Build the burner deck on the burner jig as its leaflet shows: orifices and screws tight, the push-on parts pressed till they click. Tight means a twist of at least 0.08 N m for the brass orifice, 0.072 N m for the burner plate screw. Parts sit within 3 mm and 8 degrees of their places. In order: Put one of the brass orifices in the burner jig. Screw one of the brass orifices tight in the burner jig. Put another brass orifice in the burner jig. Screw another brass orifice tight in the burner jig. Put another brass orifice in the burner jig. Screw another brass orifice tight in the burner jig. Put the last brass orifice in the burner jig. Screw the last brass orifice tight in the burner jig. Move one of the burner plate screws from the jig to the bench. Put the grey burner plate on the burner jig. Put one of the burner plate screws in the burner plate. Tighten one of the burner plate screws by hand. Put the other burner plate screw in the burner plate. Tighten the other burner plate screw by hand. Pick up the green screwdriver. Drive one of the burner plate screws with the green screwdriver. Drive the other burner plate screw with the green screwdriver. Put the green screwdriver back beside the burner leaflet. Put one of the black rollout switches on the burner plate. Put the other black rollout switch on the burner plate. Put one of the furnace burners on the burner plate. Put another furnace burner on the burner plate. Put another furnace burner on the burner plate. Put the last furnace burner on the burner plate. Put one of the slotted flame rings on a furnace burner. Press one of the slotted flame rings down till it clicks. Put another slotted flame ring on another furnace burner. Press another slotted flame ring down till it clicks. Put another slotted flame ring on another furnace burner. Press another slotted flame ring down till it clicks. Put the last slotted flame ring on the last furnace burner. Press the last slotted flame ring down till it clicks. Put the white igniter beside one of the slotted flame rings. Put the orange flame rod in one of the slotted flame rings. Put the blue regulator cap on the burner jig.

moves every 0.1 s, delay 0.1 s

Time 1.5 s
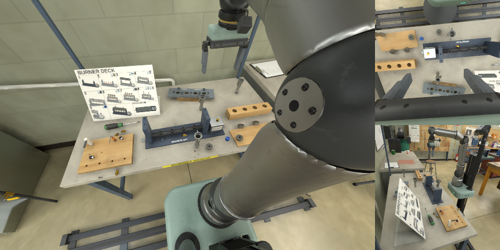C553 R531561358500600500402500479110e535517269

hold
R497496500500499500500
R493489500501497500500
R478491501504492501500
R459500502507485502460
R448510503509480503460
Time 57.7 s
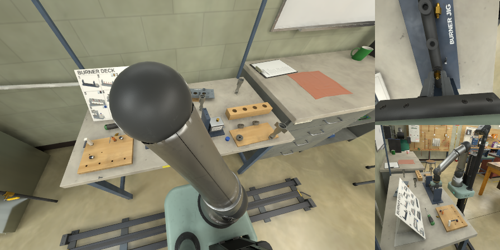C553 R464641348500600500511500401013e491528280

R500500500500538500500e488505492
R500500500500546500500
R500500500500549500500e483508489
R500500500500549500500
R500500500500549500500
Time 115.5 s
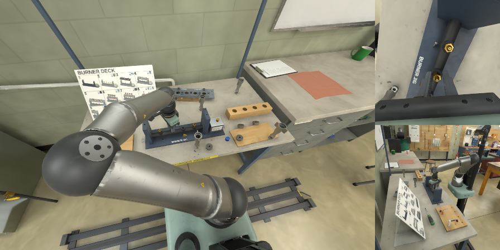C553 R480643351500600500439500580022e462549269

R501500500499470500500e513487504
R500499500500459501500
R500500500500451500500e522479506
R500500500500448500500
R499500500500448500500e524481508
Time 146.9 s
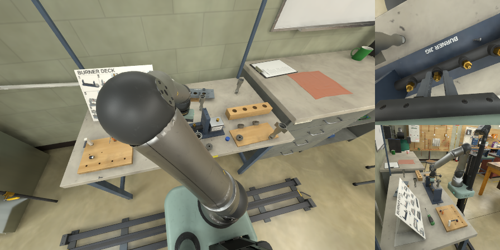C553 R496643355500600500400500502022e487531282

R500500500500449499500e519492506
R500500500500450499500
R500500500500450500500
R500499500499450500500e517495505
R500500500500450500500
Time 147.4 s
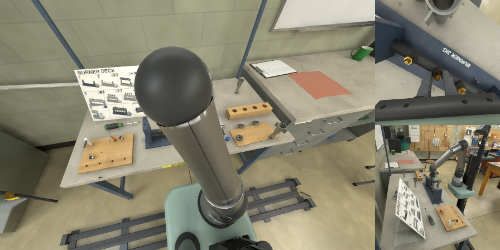C553 R496643355500600500443500418022e499526286

R500500500500450500500
R501500500500449500500e511497504
R499500500500449500500
R499500500500450500500
R501500500500451500500
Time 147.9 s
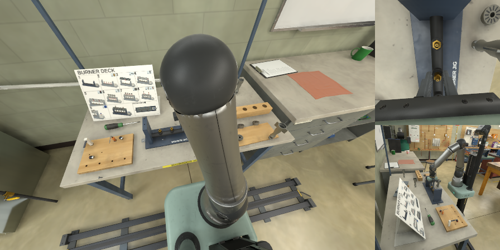C553 R495643354500600500537500407022e507524288

R500500500500456500500
R500500500500465500500e504499501
R500500500500481500500
R499500500500494500500
R500500500
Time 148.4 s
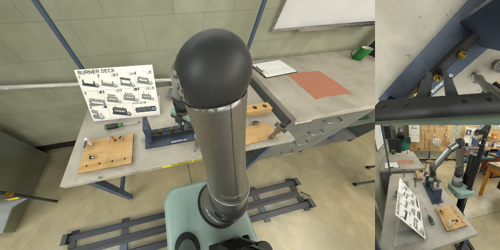C553 R496643355500600500589500454022e510523289

hold
R500500500500500500478
hold
hold
hold
R499500500500503500500
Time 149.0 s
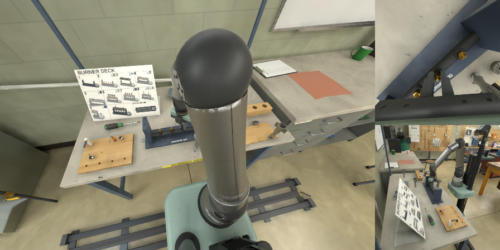C553 R496643354500600500589500455013e510523289

R499500500500515501500
R499500500500529501500
R499500500500540500500
R499500500500548500500e489502496
R499500500500551500500
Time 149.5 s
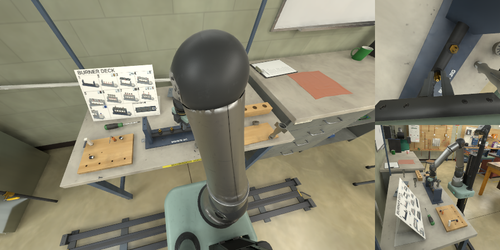C553 R496643354500600500565500424013e509523289

R499500500500551500500
R499500500500551500500e487503496
R499500500500551500500
R499500500500552500500e484505495
R499500500500551500500
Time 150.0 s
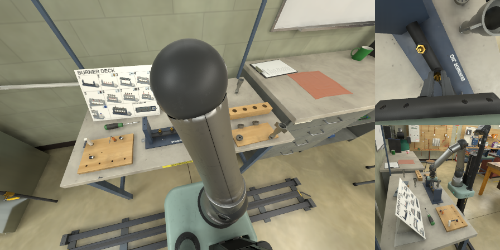C553 R496643354500600500473500404013e502525287

R499500500500551500500e481506494
R499500500500551500500
R499500500500551500500e478509493
R499500500500551500500
R499500500500551500500e475512493
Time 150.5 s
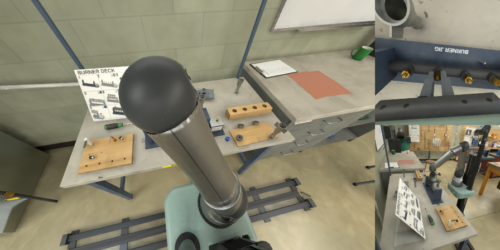C553 R496643354500600500405500470013e491529283

R499500500500551500500
R499500500500550500500e472516493
R499500500500550500500
R499500500500551500500
R499499500500551500500e473521495
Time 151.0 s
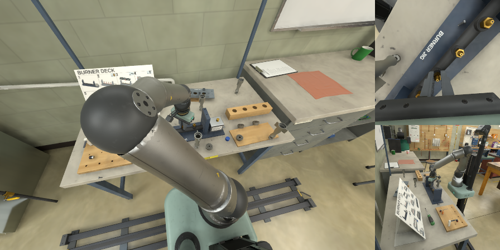C553 R496643354500600500422500562013e477537280

R499499500500550500500
R499499500500550500500
R499499500500551500500e475525497
R499499500500551500500
R499499500500550499500
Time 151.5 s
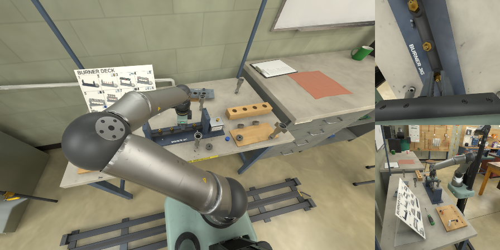C553 R496643354500600500509500600013e463549278

R499499500500549499500
R499499500500544500500e484523500
R499499500500535500500
R499499500500520500500
hold
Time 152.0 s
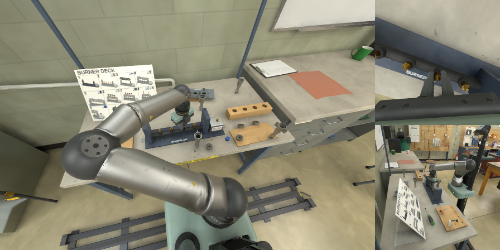C553 R496643354500600500581500559013e454562277

hold
R499499500500499500510
R499499500500499500509
hold
hold
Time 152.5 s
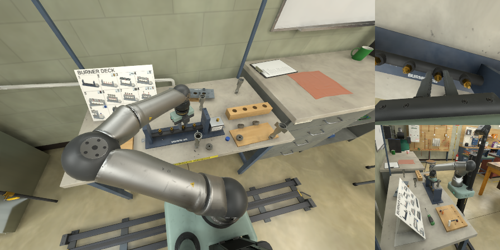C553 R495643355500600500584500554023e454562277

R501501500500498500500
R501500500500486500500
R501500500500471500500
R500500500500459500500e512482500
R500500500500453500500
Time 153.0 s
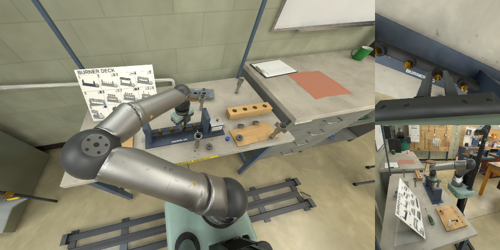C553 R496643355500600500570500572022e456559277

R500500500500450500500
R500500500500449500500e521476501
R500500500500449500500
R500499500500450500500
R500499500500450500500e524479503
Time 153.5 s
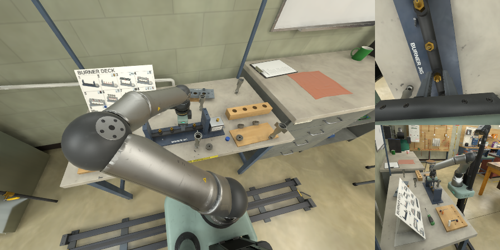C553 R496643355500600500482500598022e467546278

R500500500500449500500
R500500500500449500500
R500500500500450500500e525483505
R500500500500450500500
R500500499500449499500
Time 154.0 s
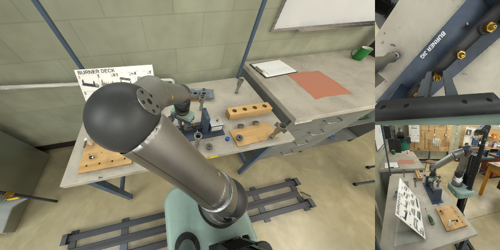C553 R495643355500600500408500540022e481534281

R501499500500449500500e524487506
R500499500499450500500
R500500500500450500500
R500500500500450500500
R500500500500450500500e517494505
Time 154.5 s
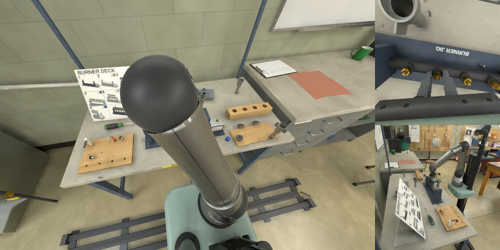C553 R496643354500600500416500446022e495527284

R500500500500449500500
R500500500500449500500
R500500500500450500500
R499500500500450500500e510497503
R500500500500449500500
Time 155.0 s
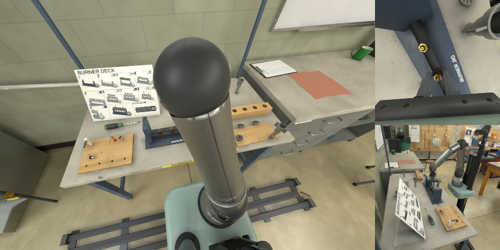C553 R496643355500600500498500400022e505524287

R500500500500449500500
R501500500500451500500
R500500500500457500500
R500500500500466500500e504499501
R500500500500481500500
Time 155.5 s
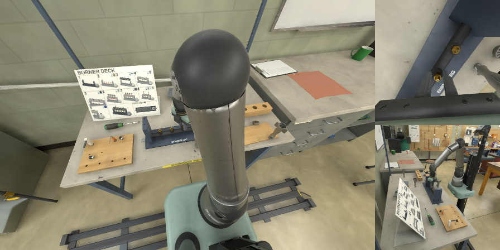C553 R496643354500600500580500439022e510523290

R499500500500494500500
hold
hold
R500500500500500500478
hold
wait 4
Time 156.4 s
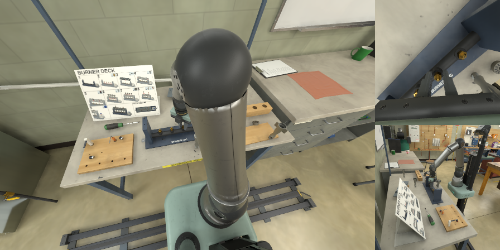C553 R496643355500600500589500454022e510523290

hold
hold
R499500500500508501500
R499500500500522501500
R499500500500535500500
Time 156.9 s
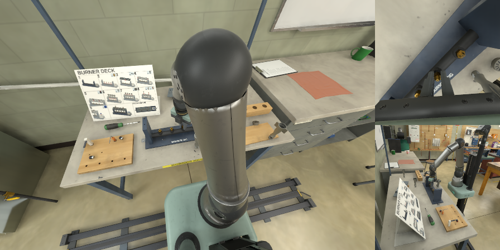C553 R496643354500600500584500446013e510523290

R499500500500544500500e490502496
R499500500500549500500
R499500500500551500500
R499500500500552500500
R499500500500552500500e485504495
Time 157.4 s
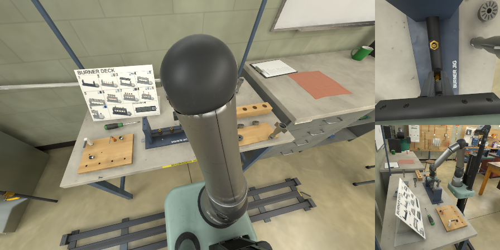C553 R496643354500600500512500401013e506524288

R499500500500551500500
R499500500500551500500
R499500500500551500500e482506494
R499500500500551500500
R499500500500551500500e478508494
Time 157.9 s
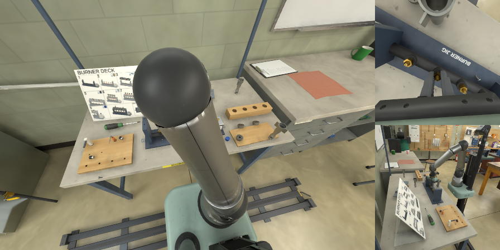C553 R496643354500600500424500435013e497526285

R499500500500551500500
R499500500500551500500
R499500500500551500500e473514493
R499500500500551500500
R499499500500550500500
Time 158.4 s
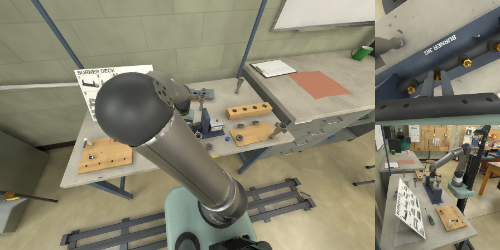C553 R496643354500600500404500528013e485532281

R499499500500550500500e472519494
R499499500500551500500
R499499500500551500500
R499499500500550500500e474524496
R499499500500550500500
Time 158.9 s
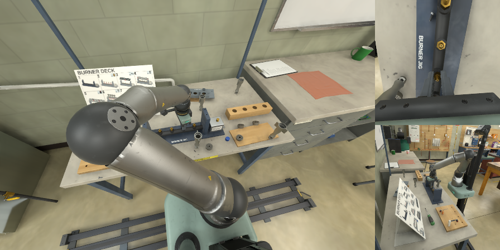C553 R496643354500600500470500595013e470543278

R499499500500551500500
R499499500500551500500e478525499
R499499500500550500500
R499499500500547500500
R499499500500540500500e486521500
